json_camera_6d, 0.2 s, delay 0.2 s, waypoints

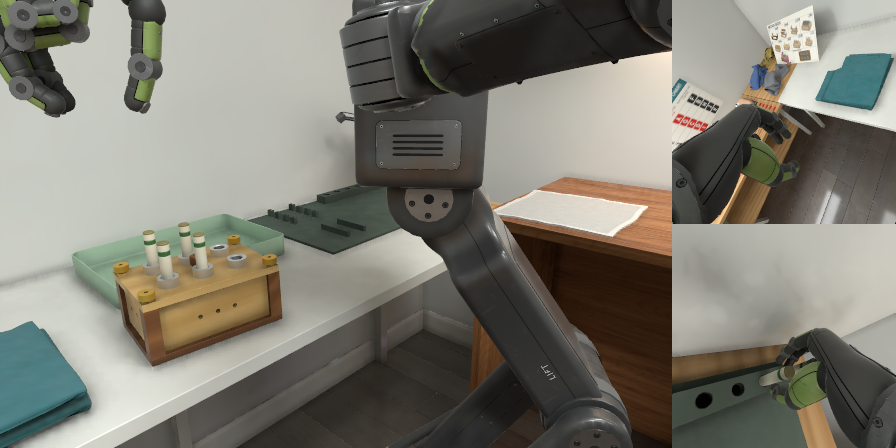R 102 -204 1681, 3 95 31, -4 -31 95, 30, tips 15 24 124, 24 69 126, 6 69 125, -10 40 66, -21 39 60. L -158 -87 323, 2 95 31, 99 -6 11, 34, tips 15 -22 125, 24 -71 125, 6 -71 125, -10 -40 66, -21 -39 59. Base. Camera 1192, -3 -95 -31
{"right": {"position": [0.102, -0.204, 1.681], "rotation": [-0.999, 0.041, -0.031, -0.042, -0.307, 0.951], "gripper": 0.030, "thumb": [0.015, 0.024, 0.124], "index": [0.024, 0.069, 0.126], "middle": [0.006, 0.069, 0.125], "ring": [-0.010, 0.040, 0.066], "little": [-0.021, 0.039, 0.060]}, "left": {"position": [-0.158, -0.087, 0.323], "rotation": [-0.122, -0.304, 0.945, 0.992, -0.056, 0.110], "gripper": 0.034, "thumb": [0.015, -0.022, 0.125], "index": [0.024, -0.071, 0.125], "middle": [0.006, -0.071, 0.125], "ring": [-0.010, -0.040, 0.066], "little": [-0.021, -0.039, 0.059]}, "base": [0.000, 0.000, 0.000]}

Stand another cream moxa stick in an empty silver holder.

{"right": {"position": [0.102, -0.204, 1.680], "rotation": [-0.999, 0.041, -0.031, -0.042, -0.308, 0.951], "gripper": 0.023, "thumb": [0.015, 0.029, 0.124], "index": [0.024, 0.063, 0.126], "middle": [0.006, 0.064, 0.125], "ring": [-0.010, 0.040, 0.066], "little": [-0.021, 0.039, 0.060]}, "left": {"position": [-0.158, -0.087, 0.323], "rotation": [-0.122, -0.305, 0.945, 0.992, -0.056, 0.110], "gripper": 0.035, "thumb": [0.016, -0.023, 0.125], "index": [0.024, -0.072, 0.125], "middle": [0.006, -0.071, 0.125], "ring": [-0.010, -0.040, 0.066], "little": [-0.021, -0.039, 0.059]}, "base": [0.000, 0.000, 0.000]}
